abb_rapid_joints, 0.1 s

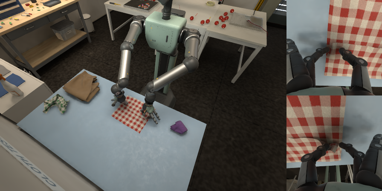R joints 90 -11 -146 31 -62 53 -129, 652 -81 835, -17 -1 -98, 0 -100 1, 25, tips 0 -22 145, 23 99 132, 0 21 147, -23 102 130. L joints 95 20 -122 73 -56 5 -125, 662 162 830, 17 -1 -99, -1 -100 1, 25, tips 0 22 145, 23 -101 131, 0 -21 146, -23 -101 131. Torso joints 728. Base. Camera 1146 393 1824, -53 -29 -80, -48 87 0
T_ROB_R: MoveAbsJ [90.0,-11.1,-145.9,30.6,-62.4,53.0,-129.3], vmax, fine, tool0;
T_ROB_R: g_MoveTo 25.3;
T_ROB_R: Set_thumb [0.0,-22.3,145.0];
T_ROB_R: Set_index [23.0,99.4,132.1];
T_ROB_R: Set_middle [0.0,20.6,146.7];
T_ROB_R: Set_ring [-23.0,101.8,129.7];
T_ROB_L: MoveAbsJ [95.2,19.9,-121.7,72.9,-56.4,5.2,-124.8], vmax, fine, tool0;
T_ROB_L: g_MoveTo 25.1;
T_ROB_L: Set_thumb [0.0,22.1,144.9];
T_ROB_L: Set_index [23.0,-101.0,130.7];
T_ROB_L: Set_middle [0.0,-20.7,146.4];
T_ROB_L: Set_ring [-23.0,-100.9,130.6];
Set_torso [728.2];
Set_base [0.0,0.0,0.0];

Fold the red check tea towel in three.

T_ROB_R: MoveAbsJ [90.4,-10.8,-145.3,30.8,-62.4,52.1,-129.4], vmax, fine, tool0;
T_ROB_R: g_MoveTo 26.6;
T_ROB_R: Set_thumb [0.0,-23.3,144.9];
T_ROB_R: Set_index [23.0,101.9,129.7];
T_ROB_R: Set_middle [0.0,21.3,146.7];
T_ROB_R: Set_ring [-23.0,102.9,128.6];
T_ROB_L: MoveAbsJ [95.5,19.9,-121.6,72.8,-56.6,5.5,-124.9], vmax, fine, tool0;
T_ROB_L: g_MoveTo 26.2;
T_ROB_L: Set_thumb [0.0,23.3,144.6];
T_ROB_L: Set_index [23.0,-103.0,128.7];
T_ROB_L: Set_middle [0.0,-21.4,146.4];
T_ROB_L: Set_ring [-23.0,-103.1,129.2];
Set_base [0.1,-0.1,0.0];
